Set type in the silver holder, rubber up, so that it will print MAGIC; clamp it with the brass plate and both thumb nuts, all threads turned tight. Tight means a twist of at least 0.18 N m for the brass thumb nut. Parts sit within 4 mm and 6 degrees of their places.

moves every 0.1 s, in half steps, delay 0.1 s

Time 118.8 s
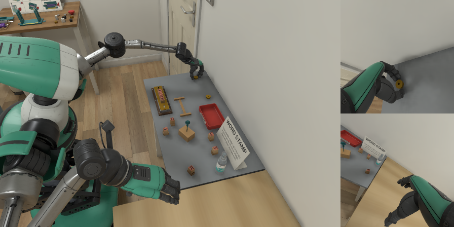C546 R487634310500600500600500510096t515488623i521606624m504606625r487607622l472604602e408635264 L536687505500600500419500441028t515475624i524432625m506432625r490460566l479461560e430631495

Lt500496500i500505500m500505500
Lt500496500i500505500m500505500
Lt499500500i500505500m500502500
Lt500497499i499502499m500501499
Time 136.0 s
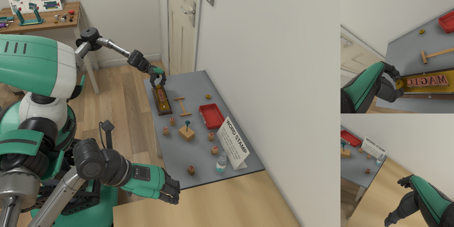C546 R487634310500600500600500510096t515488623i521606624m504606625r487607622l472604602e408635264 L482680475500600499432499426024t516473624i524434625m506433625r490460561l478460555e402630513

Lt500492498i499502499m500503499r500499504l501501503
L499498502503516499500t501482495i499508498m500508497r500499499l500500499
L499498502503560499500t503472489i498512496m499512494r500500497l500500497
L499498502502588501500t503472489m499512495l501500497
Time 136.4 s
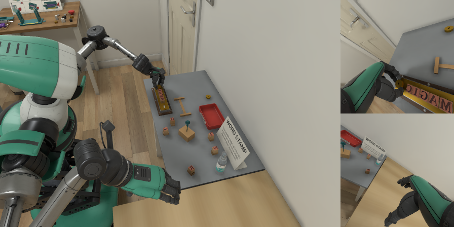C546 R487634310500600500600500510096t515488623i521606624m504606625r487607622l472604602e409635264 L482680475500600500441500419019t516470624i524436624m506436624r491459564l479461558e401631513

L499498502500604500500t502472489i498513496m500513495r499500497l501499498
L499496502499610497500t502473489l501499498
L499498502499608497500t502474490i498512496m500512495r500500497l500500498
L500498500501604498500t502477492i498511497m499511496r500499497l500500498
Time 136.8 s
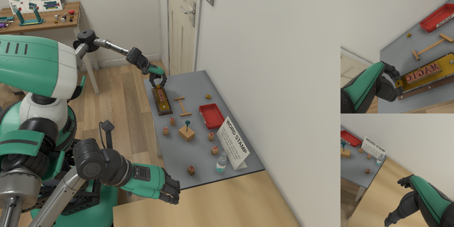C546 R487634310500600500600500510096t515488623i521606624m504606625r487607622l472604602e409635264 L482680475499600500402499482018t515468624i524436624m506436624r490460561l479460555e385638517

L500496500499598497500t501480493i498509497m499510496l500500498
L502496501499578497500t501489497i499505499m500505498r500500499l500500499
L502496501499540497500t500499500i500501500m501501500r500501501l500500501
L501498498500494500500t500500499i501499500m501499500
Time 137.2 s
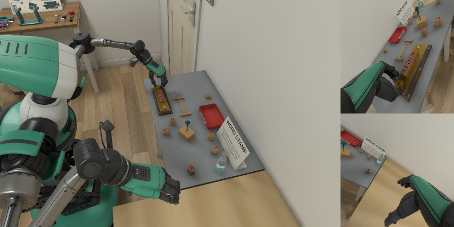C546 R487634310500600500600500510096t515488623i521606624m504606625r487607622l472604602e409635264 L482680475500600501410500543019t516470624i523436625m505436625r490459559l479460553e383639518

L500498500500446500500t500500499i500498500m501498500r500500502
L500498500500416500500t500500499r500500501
L500498500500402500500i500499500e524486498
L501500498500396500500
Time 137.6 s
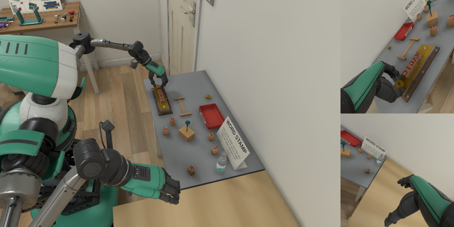C546 R487634310500600500600500510096t515488623i521606624m504606625r487607622l472604602e408635264 L482680475499600500400499503023t515472624i523434625m507434625r490460560l478460554e384638517

Re498500499 L500500500503392499500e570462486
L500502500503390499500i500501500
L502496501503394499500i500502500e594458471
L500498500502412501500t500503501m500503501r500500506l500501505
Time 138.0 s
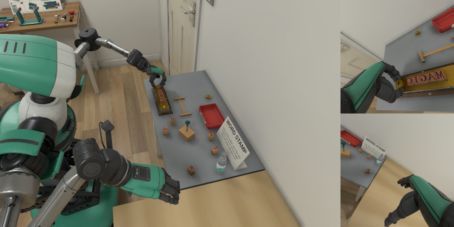C546 R487634310500600500600500510096t515488623i521606624m504606625r487607622l472604602e408635264 L482680475500600499428500431023t515472623i524434625m507434625r490460560l478460554e400631513

L500498500504452501500t500496500m500502500r500500505
L500498500502496501500t501483496i499507498m499507497r500499502l501500502
L499500502502544501500t503472490i498512496m499512494r500500497l501499498
L499498502500580500500t503473489i498512496m499513494r500500497
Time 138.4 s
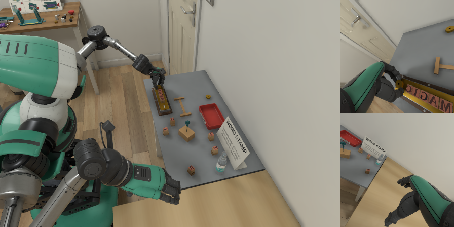C546 R487634310500600500600500510096t515488623i521606624m504606625r487607622l472604602e409635264 L482680475500600500445500416019t515470624i524436625m506436625r490460564l479461558e403630513

L499498502500600500500t502473489i498512496m500513495r500500497l501500498
L499498502500608500500t501475490r500500497l500500498
L500498500501608498500t500476491m500511496l500500498
L500498500499606497500t500479492i498511497m500510496r500500497l500500498
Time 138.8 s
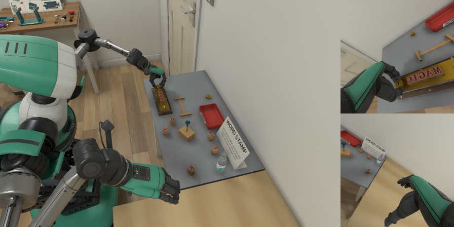C546 R487634310500600500600500510096t515488623i521606624m504606625r487607622l472604602e409635264 L482680475498600501403499474017t517469623i524437624m506437624r490460560l479460555e386637517

L500498500499602497500t499481493i499509497m500509496l500499498
L500498500499590497500t499486496i499507499m500507498
L500498500499554497500t500495499i500502499m500502499r500500501l500500501
L501498498498514499500t501500500i500499500m500499500
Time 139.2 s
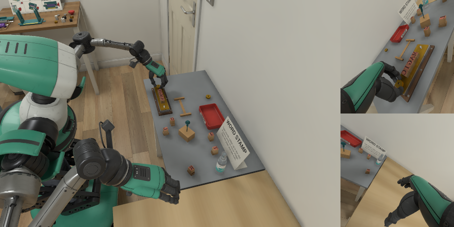C546 R487634310500600500600500510096t515488623i521606624m504606625r487607622l472604602e409635264 L482680475500600500409500541018t516470624i524437625m506437625r491460558l479460553e383639518

L500498500500464500500t501500500i500498500
L500498500502426501500t500501500i500498500m500498500
L500500500500406500500
Re500502500 L500500500500398500500e535478495
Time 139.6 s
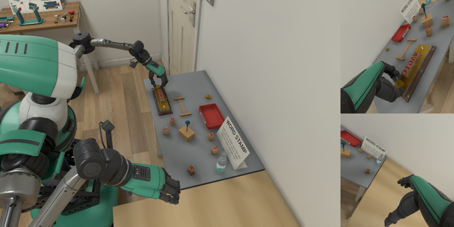C546 R487634310500600500600500510096t515488623i521606624m504606625r487607622l472604602e409635264 L482680475499600500401499510023t516472624i524435625m506434625r491460560l479460554e383639518

L500500500500392500500
L502496501503388499500i500501500e584460482
L500500500503392499500
Re500502500 L502498501504402499500t499499500i500499500m500501500r500500506l500501506e589460467
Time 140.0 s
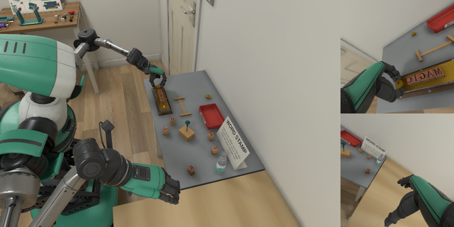C546 R487634310500600500600500510096t515488623i521606624m504606625r487607622l472604602e409635264 L482680475500600499423499437023t516472624i524435625m506434625r491460560l479460554e398632514

L500500500502436501500t499498499i499499500
L499498502502476501500t500486496i499505499m500506498r499499503l500500503
L499498502502524501500t502476492i498511497m500511496r499499498l501499498
L499498502502566501500t502479494i499509498m500508497r500500497
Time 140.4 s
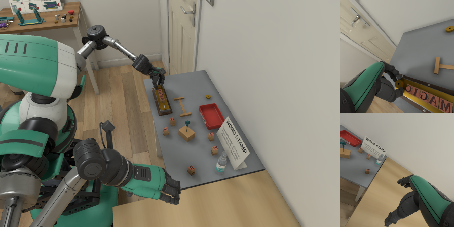C546 R487634310500600500600500510096t515488623i521606624m504606625r487607622l472604602e409636264 L482680475500600500449500414019t516470623i523436625m506436624r490460565l478461559e404629512

L499498502500594500500t502478492i499509497m500509496r500500497l501499497
L499498502500608500500t502476491i499510497m499510496r500500497
L500498500501610498500t501474490i498512496m499512495l500500498
L500498500499608497500t501476491i498511497m500511496r500500497l500500498
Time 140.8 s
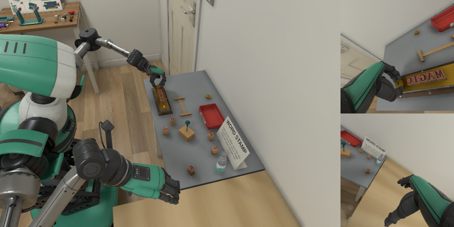C546 R487634310500600500600500510096t515488623i521606624m504606625r487607622l472604602e409636264 L482680475499600501406499467017t516468624i524436625m506436624r490459561l479460555e387636517

L500498500498604499500t501478492m500510496l500500498
L502498501499598497500t501480493i499509498m500509497
L502496501499570497500t500490497i499504498m500504498
L500496500499530497500t500499500i500499500m500499500r500500501l500500501
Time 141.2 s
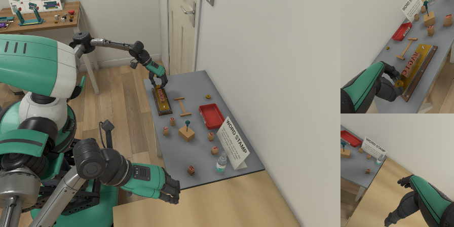C546 R487634310500600500600500510096t515488623i521606624m504606625r487607622l472604602e409636264 L482680475499600501407499538018t516469624i523437625m505437624r490460558l479460553e383638518

L501498498500484500500t500501500i500499500
L501498498500440500500t500501500i500498500m500498500
L500500500500412500500
L500500500501400498500
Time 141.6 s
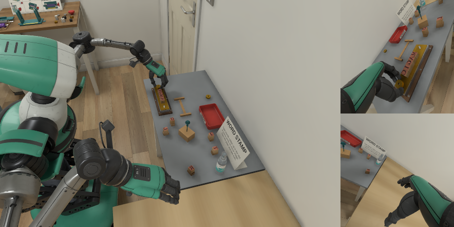C546 R487634310500600500600500510096t515488623i521606624m504606625r487607622l472604602e409636264 L482680475499600500401499517023t516472624i523434625m506434625r490460559l478460554e383638518

Re500502500 L500500500500394500500t500499499e551474492
L500498500500390500500i500501500
Re500502500 L502498501503390499500i500502500m500501500e591456476
L502500501504396501500
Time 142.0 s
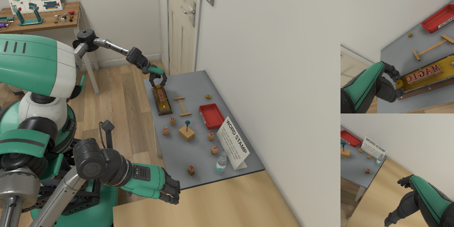C546 R487634310500600500600500510096t515488623i521606624m504606625r487607622l472604602e409636264 L482680475500600499418499443023t516471624i523434625m506434625r490460560l478460554e396632515

L502498501504420501500
L500500500502458501500t501498500
hold
L497498501
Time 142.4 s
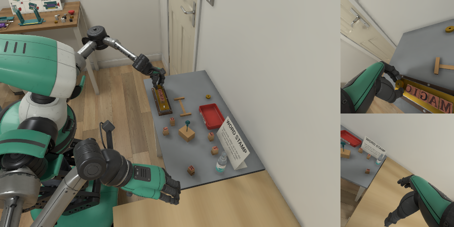C546 R487634310500600500600500510096t515488623i521606624m504606625r487607622l472604602e409636264 L482680475500600500452500412022t516472624i523435625m506435625r490460560l478460554e406629511

hold
Lt500498500
hold
L499500502
Lt500497500
Lt500497499
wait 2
Lt499500501i500502501m501502501r500500507l501501505
L502500501500508500500t500490498i500503499m500504499r500500505l501501504
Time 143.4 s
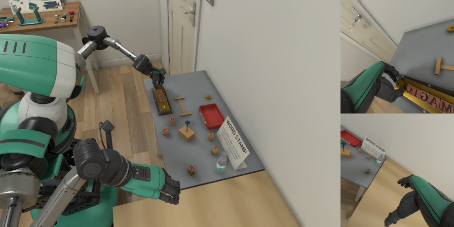C546 R487634310500600500600500510096t515488623i521606624m504606625r487607622l472604602e409636264 L482680475500600500452500412022t516472624i523435625m506435625r490460560l478460554e406629511

L502500501500540500500t501479493i499509497m500509496r500499502l501500501
L500500500500574500500t502472489i499511496m500511495r500500497l500500497
L499500502500598500500t502476491i499509497m500509496r500500497
L499500502500608500500i498510497m500510496r500500497l500500498
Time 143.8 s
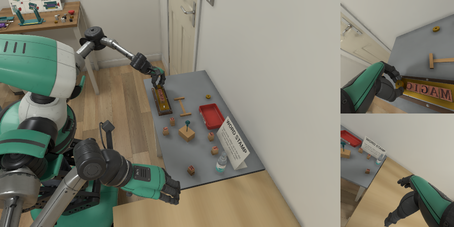C546 R487634310500600500600500510096t515488623i521606624m504606625r487607622l472604602e409636264 L482680475499600500424499435018t516469624i524437624m506437624r490460562l479460556e395633515

L500498500499608497500t501478492i498509497m500509496r500500497l501499498
L500498500499606497500t500480494i498509498m500508497l501499498
L500498500499602497500t500481494i499508498r500499497l500499498
L502498501498596499500t500485495i499507498m500507498r500500498
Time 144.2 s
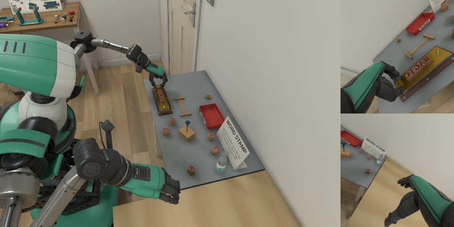C546 R487634310500600500600500510096t515488623i521606624m504606625r487607622l472604602e409636264 L482680475499600501400499508018t516469624i523437625m506437624r491460559l479460553e383638518

L502498501498564499500t500493498i500503499m500503499r499500500
L502498501499522497500t501500500i500499500m500500499r500501502l500500501
L500498500499474497500t500501500m500499500
L500500500498432499500i500498500m500498500
